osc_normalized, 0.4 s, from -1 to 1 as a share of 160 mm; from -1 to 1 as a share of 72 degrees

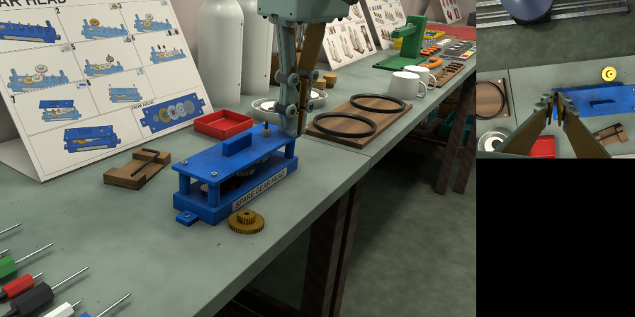R 790 181 91, 0 0 -100, 22 97 0, 7. Base. Camera 464 774 331, 53 -73 -42, -80 -60 4

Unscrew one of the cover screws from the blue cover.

[-0.003, 0.000, 0.000, -0.001, 0.000, 0.105, 0.84, 0.000, 0.000, 0.000]
